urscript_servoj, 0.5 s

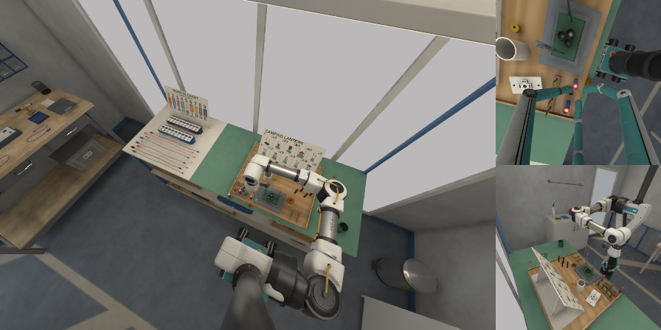R joints 79 5 -91 98 -101 91 106, 348 143 143, 0 -1 -100, -97 23 0, 28, tips 0 -20 200, 18 11 200, -18 11 200. Torso joints 488. Base. Camera 37 25 1135, 43 20 -88, 42 -91 0
servoj([1.3733, 0.0955, -1.5819, 1.7178, -1.7709, 1.5817, 1.8569])
rq_move(214)
set_thumb([0.000, -0.020, 0.200])
set_index([0.018, 0.011, 0.200])
set_middle([-0.018, 0.011, 0.200])
set_torso([0.488])
set_base([0.000, 0.000, 0.0000])

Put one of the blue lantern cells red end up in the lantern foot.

servoj([1.3286, 0.0891, -1.6228, 1.6945, -1.8258, 1.5329, 1.8351])
set_base([0.000, 0.000, 0.0002])
